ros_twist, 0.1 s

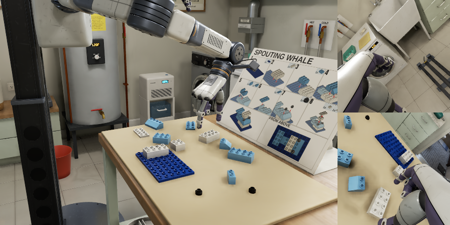R 450 -445 71, 0 0 -100, -88 -47 0, 52, tips 15 1 124, 15 93 125, 7 44 74, -10 41 66, -22 39 60. L 560 255 400, 0 0 -100, -100 0 0, 96, tips 15 12 123, 21 -106 124, 4 -106 125, -13 -107 122, -28 -104 102. Base. Camera 93 -1267 390, 25 92 -31, 96 -27 0

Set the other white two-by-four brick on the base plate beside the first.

right_twist: {linear: {x: 0.001, y: -0.009, z: -0.044}, angular: {x: 0.00, y: 0.00, z: 0.00}}
right_gripper: {position: 0.052}
right_thumb: {thumb_x: 0.000, thumb_y: 0.000, thumb_z: 0.000}
right_index: {index_x: 0.000, index_y: 0.000, index_z: 0.000}
right_middle: {middle_x: 0.000, middle_y: 0.000, middle_z: 0.000}
right_ring: {ring_x: 0.000, ring_y: 0.000, ring_z: 0.000}
right_little: {little_x: 0.000, little_y: 0.000, little_z: 0.000}
left_twist: {linear: {x: 0.000, y: 0.000, z: 0.000}, angular: {x: 0.00, y: 0.00, z: 0.00}}
left_gripper: {position: 0.096}
left_thumb: {thumb_x: 0.000, thumb_y: 0.000, thumb_z: 0.000}
left_index: {index_x: 0.000, index_y: 0.000, index_z: 0.000}
left_middle: {middle_x: 0.000, middle_y: 0.000, middle_z: 0.000}
left_ring: {ring_x: 0.000, ring_y: 0.000, ring_z: 0.000}
left_little: {little_x: 0.000, little_y: 0.000, little_z: 0.000}
cmd_vel: {linear: {x: 0.000, y: 0.000}, angular: {z: 0.00}}
